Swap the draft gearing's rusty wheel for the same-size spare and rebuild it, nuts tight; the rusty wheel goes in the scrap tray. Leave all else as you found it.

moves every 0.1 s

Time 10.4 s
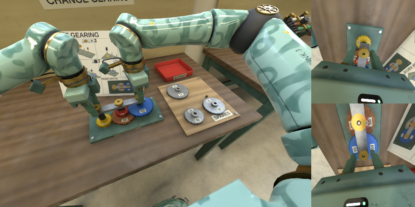C549 R486580327500600500465500594043e559522323 L450582312500600500486500599043e397540263

R500499499500562500500 L500499500500563500500
R500499499501563499500e499512502 L500498499501563500500
R500500500501562499500 L500499499501562500500
R500500500501562500500 L500499499500562500500
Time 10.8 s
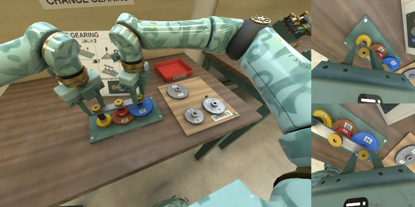C549 R486580327500600500551500586043e559527324 L450582312500600500569500572043e397534262

R500499499500562500500 L500499500500562501500e500490499
R501499499500563500500 L501499500501562500500
R500500500500563499500 L501499499500563500500
R500500499500562499500 L500499499500563500500
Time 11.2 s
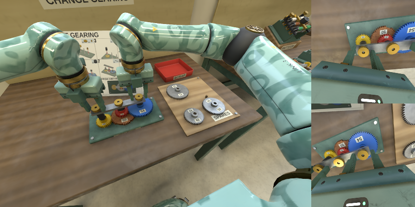C549 R486580327500600500599500513043e559531325 L450582312500600500600500491043e397529262

R500499499501562500500 L500499500501562500500
R500499499501562500500 L500499500501562500500
R500500499500562499500 L500499499500562500500
R500500499500562499500e496516500 L501499499500562501500
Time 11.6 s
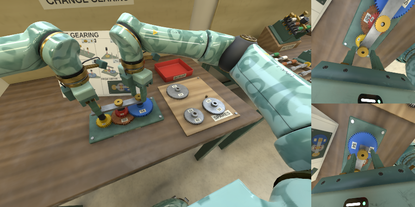C549 R486579327500600500572500430043e558536325 L450582312500600500554500416043e397524261

R500500499500562499500 L500499500501562500500
R501500499501558500500 L500499500500558500500
R501500500501537500500 L500499499500537500500
R500499500500514500500 L501500499500514500500
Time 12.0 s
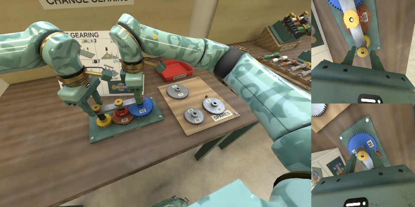C549 R486580327500600500504500400043e557542325 L450582312500600500482500402043e398521261

hold
R500499499 L500499500500500500500
hold
hold
